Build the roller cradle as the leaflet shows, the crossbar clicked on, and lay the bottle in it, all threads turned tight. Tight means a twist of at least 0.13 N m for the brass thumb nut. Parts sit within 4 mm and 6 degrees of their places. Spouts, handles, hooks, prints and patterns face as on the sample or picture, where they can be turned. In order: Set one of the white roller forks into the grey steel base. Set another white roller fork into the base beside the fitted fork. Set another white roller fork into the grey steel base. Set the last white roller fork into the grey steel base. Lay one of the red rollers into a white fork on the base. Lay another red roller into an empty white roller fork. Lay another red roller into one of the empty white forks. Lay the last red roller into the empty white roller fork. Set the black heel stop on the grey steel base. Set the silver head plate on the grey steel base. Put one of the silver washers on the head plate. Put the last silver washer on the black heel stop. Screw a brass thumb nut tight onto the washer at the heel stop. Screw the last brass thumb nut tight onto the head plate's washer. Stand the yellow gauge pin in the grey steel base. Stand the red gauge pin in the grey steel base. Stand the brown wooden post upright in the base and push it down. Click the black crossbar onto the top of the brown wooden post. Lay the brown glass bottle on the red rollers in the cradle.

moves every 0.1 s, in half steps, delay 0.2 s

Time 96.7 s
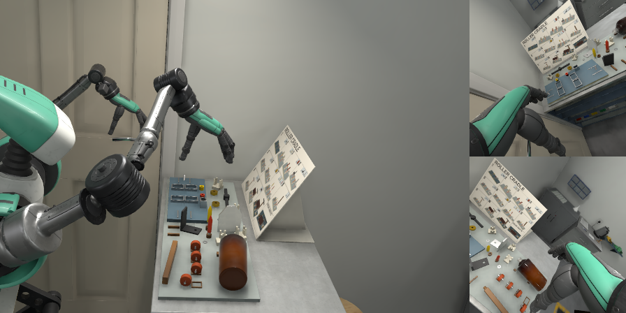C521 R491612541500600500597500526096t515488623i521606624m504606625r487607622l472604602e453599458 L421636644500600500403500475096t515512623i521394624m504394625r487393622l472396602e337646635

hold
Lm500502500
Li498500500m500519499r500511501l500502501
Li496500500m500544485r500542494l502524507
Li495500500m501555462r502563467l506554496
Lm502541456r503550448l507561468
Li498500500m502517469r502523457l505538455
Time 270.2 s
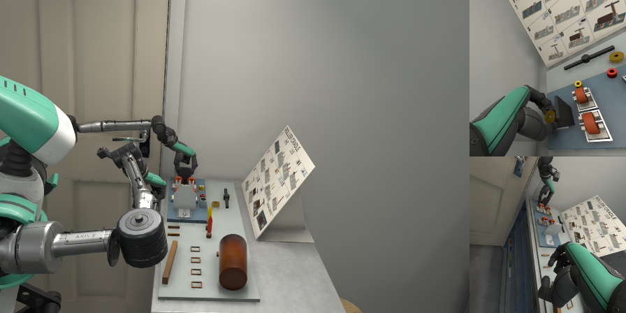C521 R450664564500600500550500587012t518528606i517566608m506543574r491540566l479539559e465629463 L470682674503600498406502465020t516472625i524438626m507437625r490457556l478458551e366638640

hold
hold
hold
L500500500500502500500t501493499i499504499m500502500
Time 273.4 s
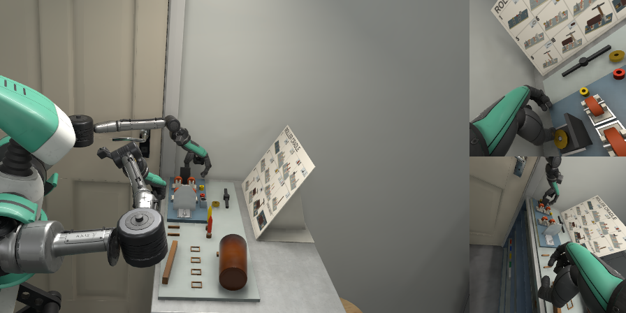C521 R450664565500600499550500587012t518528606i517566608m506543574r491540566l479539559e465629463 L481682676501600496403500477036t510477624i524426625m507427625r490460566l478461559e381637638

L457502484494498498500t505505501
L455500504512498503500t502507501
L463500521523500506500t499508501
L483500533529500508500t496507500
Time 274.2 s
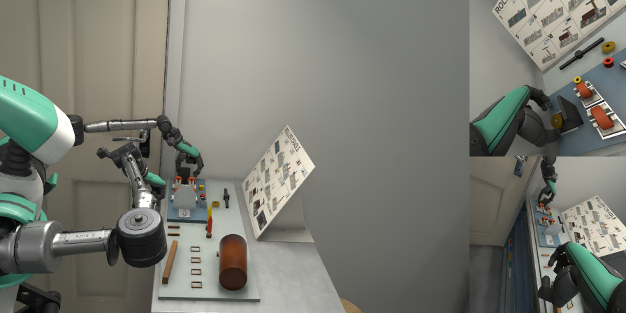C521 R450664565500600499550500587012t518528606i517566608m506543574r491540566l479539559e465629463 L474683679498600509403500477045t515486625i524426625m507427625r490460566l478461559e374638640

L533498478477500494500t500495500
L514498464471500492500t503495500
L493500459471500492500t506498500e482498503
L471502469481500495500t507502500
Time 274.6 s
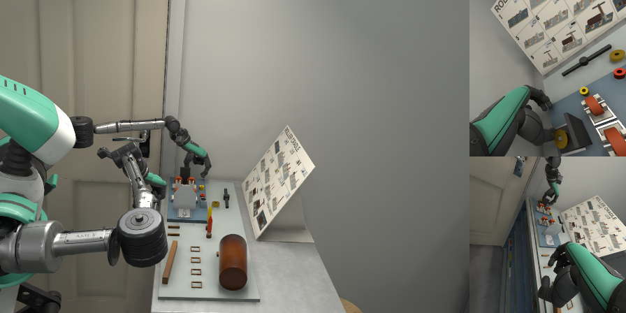C521 R450664565500600499550500587012t518528606i517566608m506543574r491540566l479539559e465629463 L481682676501600497403500477036t509477624i524426625m507427625r490460566l478461559e381638639

L456500486494500498500t505506501
L455500504510500503500t502507501
L462500519521500506500t499507501
L469500514517498505500t496506500
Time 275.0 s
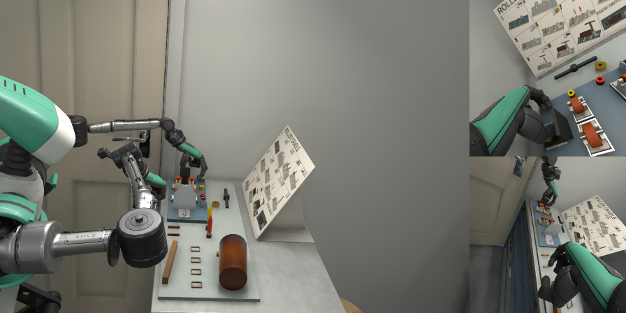C521 R450664564500600500550500587012t518528606i517566608m506543574r491540566l479539559e465629462 L475682672502600492403500477036t520478624i524426625m507427625r490460566l478461559e373638640

R500500500 L476500506t494503500
L486500498t496500500
Lt498497500
L499498498
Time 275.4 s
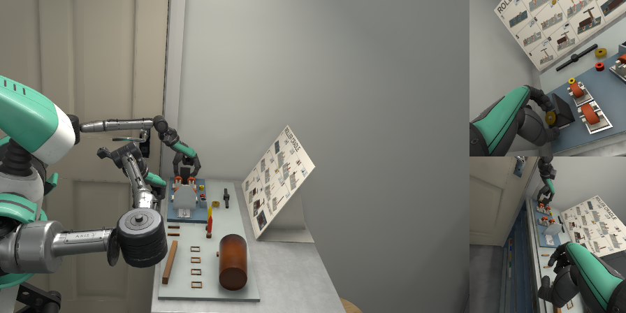C521 R450664565500600499550500587012t518528606i517566608m506543574r491540566l479539559e465629463 L470683674501600499403500476042t515483624i524426625m507427625r490460566l478461559e368638640

Lt500497500
hold
hold
L508500502
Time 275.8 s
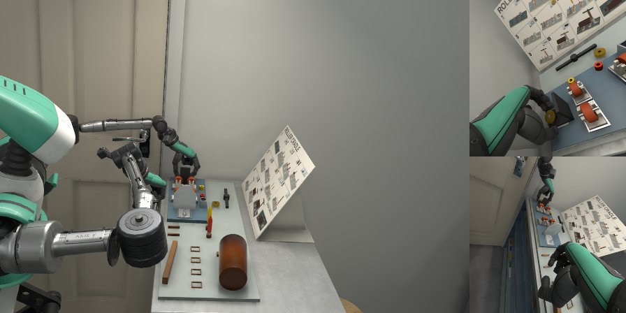C521 R450664564500600500550500587012t518528606i517566608m506543574r491540566l479539559e465629462 L470683674501600499403500476039t515480624i524426625m507427625r490460566l478461559e368638640

L517500505502500501500
L518500517512502503500
L517500528521500506500
L526500528517500505500
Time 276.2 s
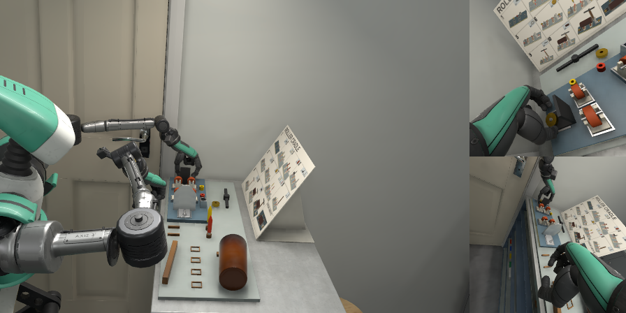C521 R450664564500600500550500587012t518528606i517566608m506543574r491540566l479539559e465629462 L472683675500600502403500477041t515483625i524426625m507427625r490460566l478461559e371638640

L537500516506500502500t500495499
L540500497490500497500
L535500478477500492500t503495499
L516500465472500490500t504497500
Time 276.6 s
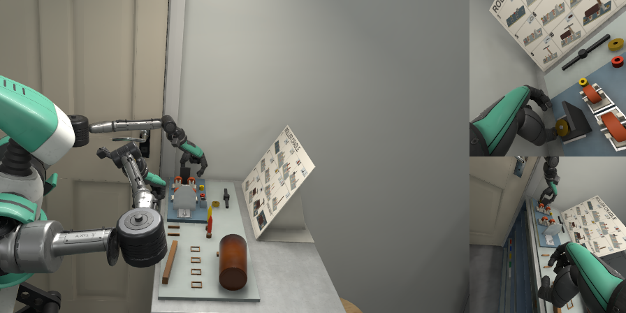C521 R450664565500600499550500587012t518528606i517566608m506543574r491540566l479539559e465629462 L479683679498600507403500477039t512480624i524426625m507427625r490460566l478461559e379638639

L492500461471500492500
L471500471t504502501
L460500487t502504501
L459500505510498503500t500505501
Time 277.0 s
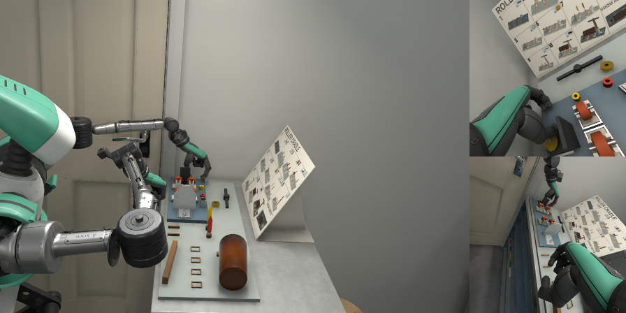C521 R450664564500600500550500587012t518528606i517566608m506543574r491540566l479539559e465629462 L479683672503599489403500477033t517474624i524426625m507427625r490460566l478461559e377639639

L464500517519498505500t498506501
L471498515517500505500t496505500
L478498506t494503500
L487498501t496501500
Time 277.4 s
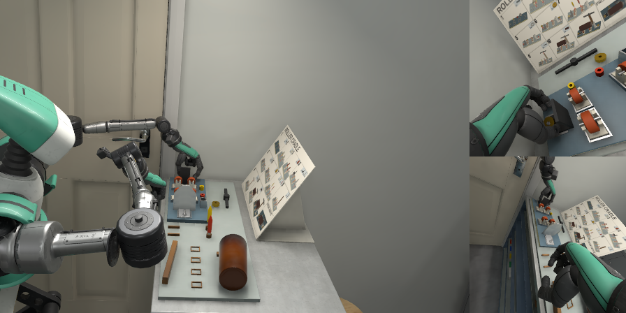C521 R450664564500600500550500587012t518528606i517566608m506543574r491540566l479539559e465629462 L472683674501600499403500476039t518481625i524426625m507427625r490460566l478461559e369639640

L494500498t499499500
Lt500498500
hold
L500498500
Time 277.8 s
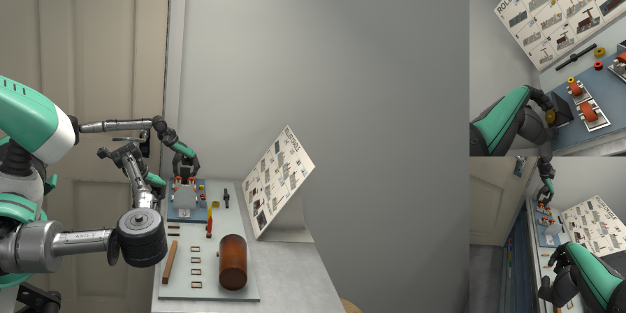C521 R450664564500600500550500587012t518528606i517566608m506543574r491540566l479539559e465629462 L470683674501600499403500477039t515481625i524426625m507427625r490460566l478461559e368639640

hold
hold
hold
L510500486490500497500
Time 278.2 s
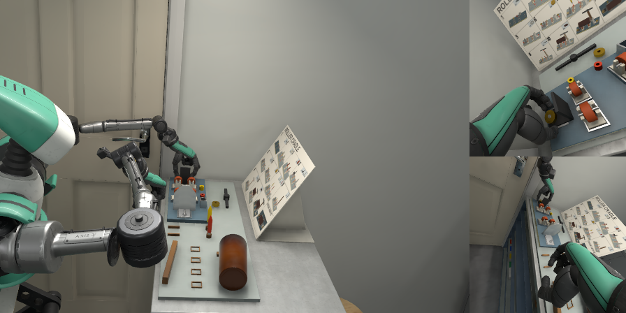C521 R450664564500600499550500587012t518528606i517566608m506543574r491540566l479539559e465629462 L470683674501600499403500477039t515480625i524426625m507427625r490460566l478461559e368639640

L522500473483500495500
L536500475483500495500
L543500487486500496500e542494497
L547500503496500499500
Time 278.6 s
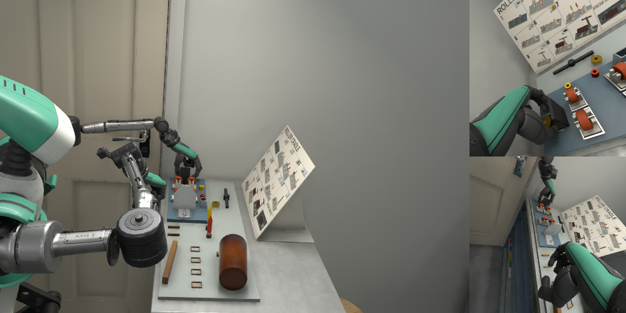C521 R450664564500600499550500587012t518528606i517566608m506543574r491540566l479539559e465629462 L474683670503599490403500477039t515480625i524426625m507427625r490460566l478461559e371639640

L541498517504500501500
L519498520
L492498514
L468498504
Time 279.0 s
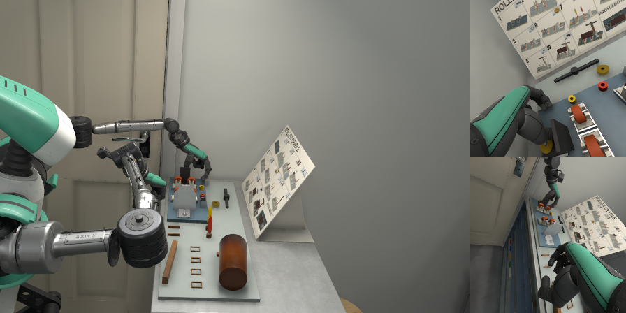C521 R450664564500600500550500587012t518528606i517566608m506543574r491540566l479539559e465629463 L482683671502599489403500477039t515480625i524426625m507427625r490460566l478461559e381638639

L457500497
L455500504510500503500
L460500518519500505500t496505500
L467500516517500505500t494505500
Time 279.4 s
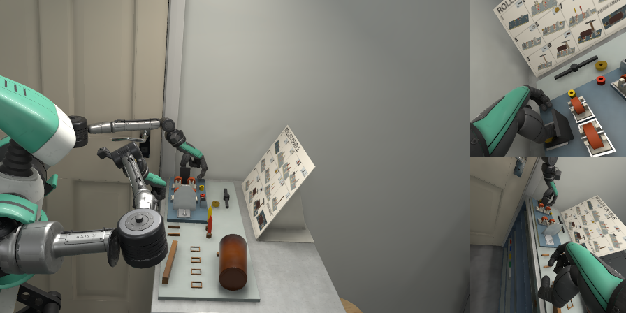C521 R450664564500600500550500587012t518528606i517566608m506543574r491540566l479539559e465629462 L475683672502600492403500477035t520476624i524426625m507427625r490460566l478461559e373639640

L475500508510498503500t492503500
L485500500506486502500t495500500
L495498496510472503500t500499500
L502498494513466506500
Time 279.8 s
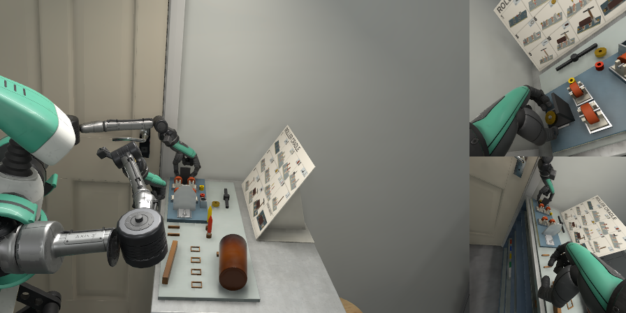C521 R450664565500600499550500587012t518528606i517566608m506543574r491540566l479539559e465629463 L470683674500600501404500473040t513482625i524426625m507427625r490460566l478461559e367639640

L503498497515464506500
L503500497512464508500t501499500
L501500498511466507500
L501500498507478504500
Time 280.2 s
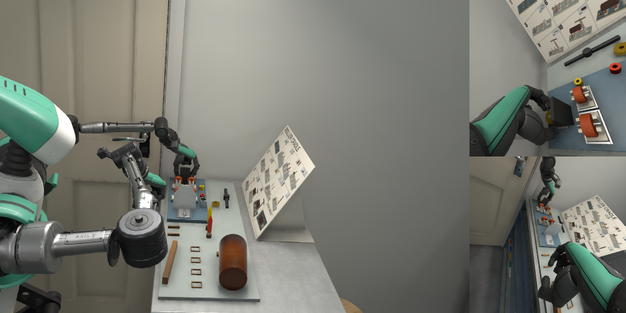C521 R450664564500600500550500587012t518528606i517566608m506543574r491540566l479539559e465629463 L470683674495599509414500449039t514480624i524426625m507427625r490460566l478461559e369639640

hold
hold
L500498500
hold
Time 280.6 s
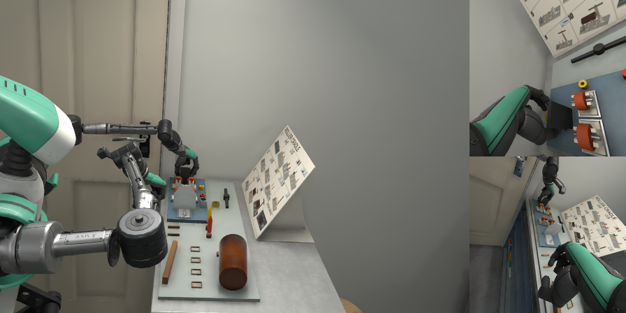C521 R450664564500600500550500587012t518528606i517566608m506543574r491540566l479539559e465629463 L470683674492599512419500441039t515480624i524426625m507427625r490460566l478461559e370638640

hold
Lt500497500i500502500m500503500
Lt500495500i500504500m500505500
Lt500495500m500505500
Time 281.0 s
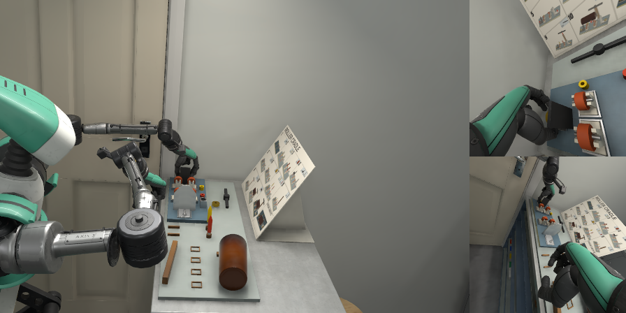C521 R450664564500600500550500587012t518528606i517566608m506543574r491540566l479539559e465629463 L470683674492599512419500441038t515479625i524427625m507427625r490460566l478461559e370638640

Lt500495500i500504500m500505500
L500500500499500502500t500495500i500504500m500505500
Lt500498500i500504500m500505500
Lt500501500i500504500m500505500
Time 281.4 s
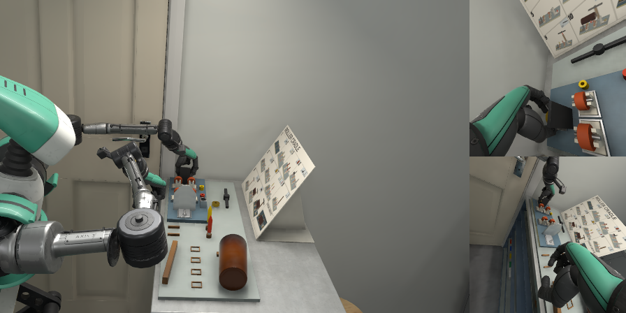C521 R450664564500600500550500587012t518528606i517566608m506543574r491540566l479539559e465629463 L470683674491599512419500441026t515474625i524432625m507434625r490460566l478461559e370638640

L500500500500502500500i500504501m500505500
L498500499501516498500i500504501m499500500
L498500499501530498500i500505500
L496498499500536500500i500505499m500499499
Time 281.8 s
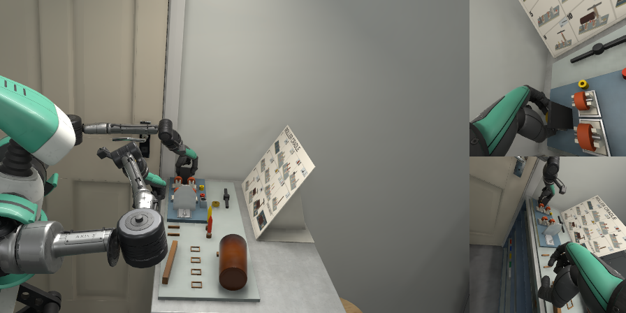C521 R450664564500600500550500587012t518528606i517566608m506543574r491540566l479539559e465629463 L470683674492599512417500445024t515476625i524437626m506437626r490460566l478461559e370638640

L498498501500536500500t501489498i499506498m500507498r500499499l501500499
L498500499500538500500t502479494i498511496m500511496r500500497l501500497
L496498499500538500500t502473491i498515495m499513495
L496498499500538500500t501481494i498511496m500507497r500500497e496494501
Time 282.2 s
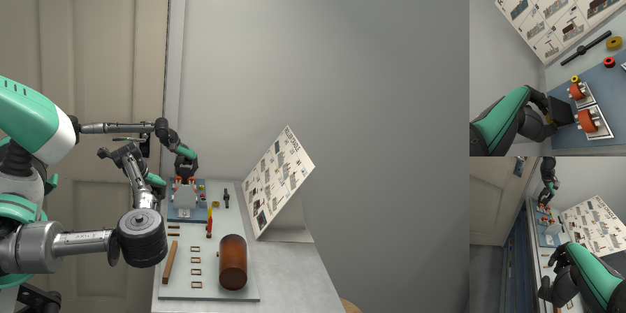C521 R450664564500600499550500587012t518528606i517566608m506543574r491540566l479539559e465629463 L470683674496599514405500469019t515473624i524438626m506440625r490460565l479461558e367639640

L498498499500538500500t501481494i498513496m500508497r500500497l500500498
L499498498500538500500t501479493i497514495m500509496r500500497l500500498
L499498498500534500500t500483495i498512496m500507497r500500497l500499498
L498498499500522500500t500482495i498513496m500508497r500500497l501499498
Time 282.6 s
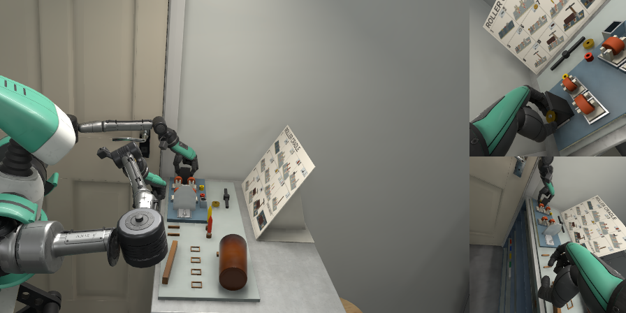C521 R450664564500600499550500587012t518528606i517566608m506543574r491540566l479539559e465629462 L470683674500599515400501496018t516472624i524437626m506440625r490460561l479460555e367638640

Lt500480493i499514495m500509496l500499498
Lt500477492i498515494m499510495r500499497l500499498
L499498498t499476491i498516494l500499498
L499498498500502500500m499510495
